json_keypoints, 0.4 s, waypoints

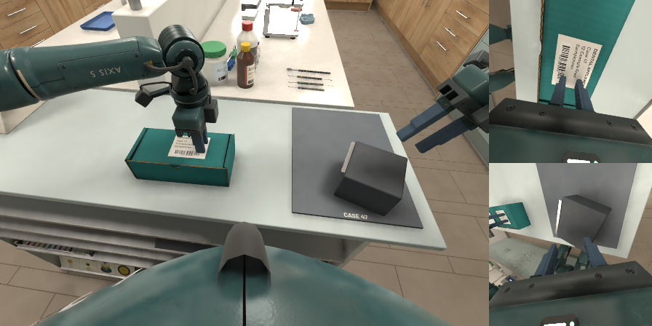R 402 -309 1064, 1 50 -86, 1 -86 -50, 50. L 473 98 982, 3 -1 -100, 99 -10 3, 18. Base. Head 0 50. Camera 105 0 1350, 65 0 -76, 0 -100 0
{"right": {"points": [400.8, -369.9, 1167.4, 401.5, -279.1, 1081.5, 401.9, -339.5, 1046.1]}, "left": {"points": [470.2, 98.6, 1102.4, 492.6, 95.8, 983.0, 454.4, 99.8, 981.9]}, "base": [0.0, 0.0, 0.000], "head": [0.000, 0.871]}

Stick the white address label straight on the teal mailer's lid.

{"right": {"points": [403.2, -369.6, 1165.8, 403.2, -278.6, 1080.1, 403.4, -339.0, 1044.6]}, "left": {"points": [480.5, 110.5, 1110.2, 494.5, 108.7, 989.5, 456.3, 112.8, 991.2]}, "base": [0.0, 0.2, 0.000]}
